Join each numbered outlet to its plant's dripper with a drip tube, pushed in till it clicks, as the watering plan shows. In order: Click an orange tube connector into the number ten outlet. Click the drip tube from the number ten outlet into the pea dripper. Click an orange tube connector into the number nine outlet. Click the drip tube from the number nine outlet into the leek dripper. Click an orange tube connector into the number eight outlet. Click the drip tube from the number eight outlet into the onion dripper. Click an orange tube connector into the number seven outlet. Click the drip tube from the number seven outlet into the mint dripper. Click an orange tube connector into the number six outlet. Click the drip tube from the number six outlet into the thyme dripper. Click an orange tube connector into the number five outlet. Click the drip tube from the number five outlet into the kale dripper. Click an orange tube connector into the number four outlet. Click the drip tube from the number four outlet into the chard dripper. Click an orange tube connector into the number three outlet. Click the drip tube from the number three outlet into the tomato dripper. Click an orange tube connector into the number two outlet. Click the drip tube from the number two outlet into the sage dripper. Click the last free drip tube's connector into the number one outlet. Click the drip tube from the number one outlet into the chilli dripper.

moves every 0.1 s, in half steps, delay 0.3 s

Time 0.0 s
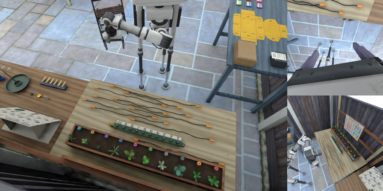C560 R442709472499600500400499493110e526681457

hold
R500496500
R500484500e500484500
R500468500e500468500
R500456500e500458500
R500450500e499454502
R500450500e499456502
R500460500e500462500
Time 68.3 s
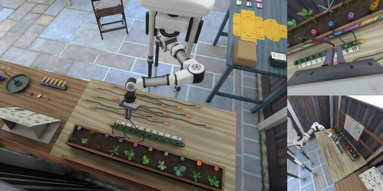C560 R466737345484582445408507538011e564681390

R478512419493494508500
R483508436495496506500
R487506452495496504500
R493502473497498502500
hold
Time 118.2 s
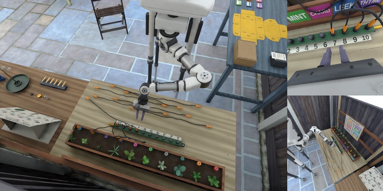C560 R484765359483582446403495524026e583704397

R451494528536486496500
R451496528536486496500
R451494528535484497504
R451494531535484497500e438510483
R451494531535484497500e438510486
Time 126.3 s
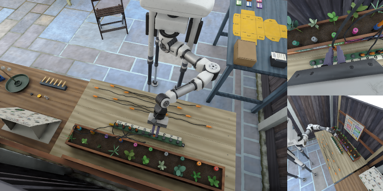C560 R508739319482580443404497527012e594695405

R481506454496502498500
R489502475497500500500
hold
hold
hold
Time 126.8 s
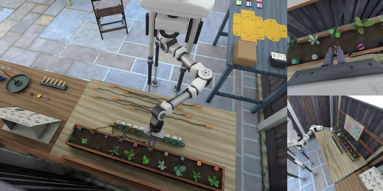C560 R502741302481577439405501530012e583698396

R500502503
R502506506
R503508508498500501500
R503508508
R503506508
R503506508
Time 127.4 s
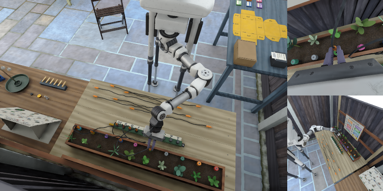C560 R502742302481577439405500530012e582699396

R502508506
R500510503
R500510500
R500512500
R500512500
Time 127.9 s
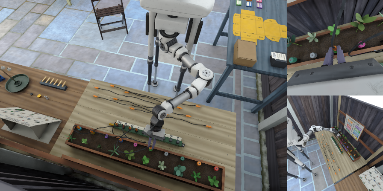C560 R503744304480576438405500530012e584700397

R500512500502500499500
R500518500
R501522502e500500500
R500522503504500499500
R500524503506500498500
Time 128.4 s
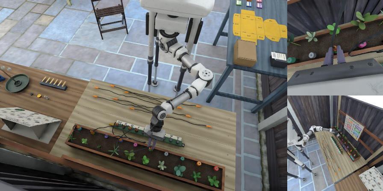C560 R503746304481576438405500530012e584702397

R500530503
R500532503509500498500
R500536503
R500540503
R500542503
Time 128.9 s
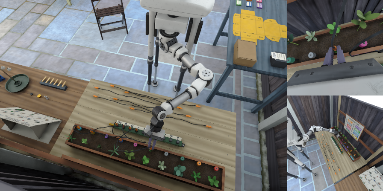C560 R503747304481575437405501530012e584701397

R500542503510500497500
R500548503
R499506496500500500500
hold
hold
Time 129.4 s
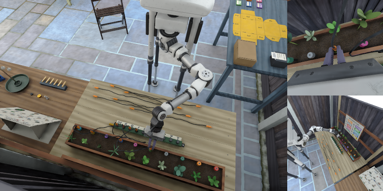C560 R503748304480575437405500530012e584703397

hold
hold
hold
hold
R499502496
R499498496
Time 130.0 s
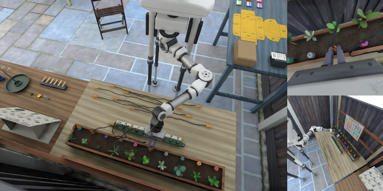C560 R503748304480575437405500530012e584703397

hold
hold
R500500500500500500500
hold
hold
hold
R500500500500500500513
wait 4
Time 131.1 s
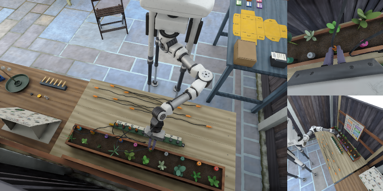C560 R503748304480576438405500530012e584703397

hold
R503500508
R510494527
R516490553504498502500
R524488577509494506500e546488533
R527488591519490509500e550486538
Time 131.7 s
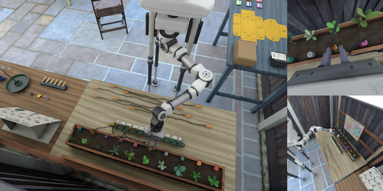C560 R504748305480576438405500530025e585703398

R529488598527486513500e547492537
R528492599531484515500e543498538
R525494595533482515500e539500536
R519496587533482515503e532502531
R510498577533484515500e521504522
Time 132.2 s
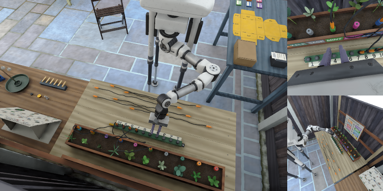C560 R510745328479583448403489521025e596701407

R498504566535484514504e510506510
R487508549535484514500
R478512538534484512500
R472512533535486511500
R470512530535486511504
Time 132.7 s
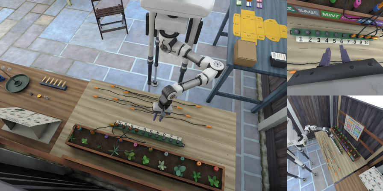C560 R513745349474592471404472499029e604701414

R468514528534484512500
R468514528534484512500
R468512528534486512500e486518488
R468512528533484511504
R467512529533482511500
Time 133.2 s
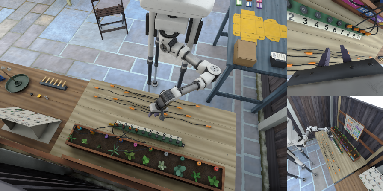C560 R505748357465594496410465475033e600706410

R464512532531482512500
R462514530531482512500
R459514532531480512504
R456516535530478510500
R451518538529476509500e494526502
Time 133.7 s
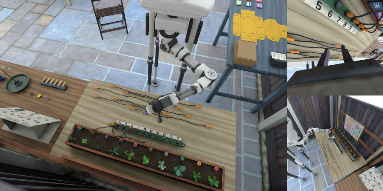C560 R496751365454587518419467451037e596713407

R448520541526474505500
R445522543524470505500
R439524545521468502500
R439528542518468501500
R447534536520468503500
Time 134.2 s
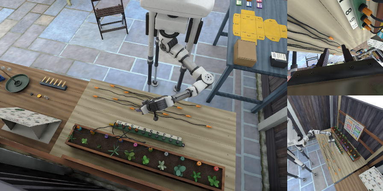C560 R483756375442577528436478427041e593721406

R461538528521470505500e497530510
R476546518520472507500e504536519
R486546508519476509500
R494538502515482507500
R497526500510488503500
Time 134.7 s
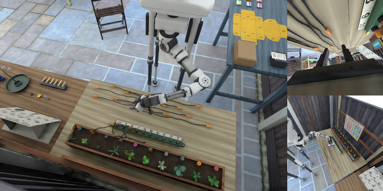C560 R469765385432570523461492408041e591729407

R500512500504494502500
hold
hold
hold
R505512504500500500486
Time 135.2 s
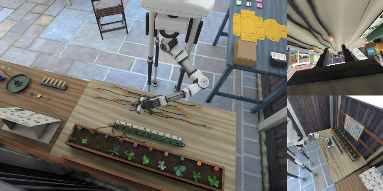C560 R468773385426564521473500404041e592737412

R509526506500500500481
R509532506
R506532505
R502528503
R500524500
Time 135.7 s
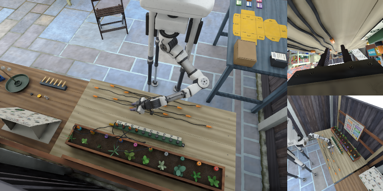C560 R469776386426564521473500404029e593738414

R500514500
hold
R500500500
R500500500500500500478
hold
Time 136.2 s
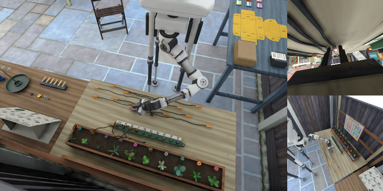C560 R470782387426564521473500404022e593742416

hold
hold
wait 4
R502490499493504498500e502480489
R502478499485510493500
R503468500480516490500
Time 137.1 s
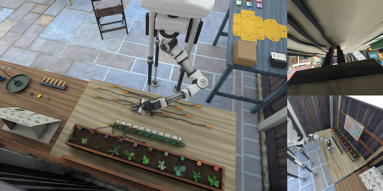C560 R470782387426564521473500404012e593742416

R503464500478518487500
R503462498475520486500
R503460498475522486500
R506464495475522486500
R510468490475520486500
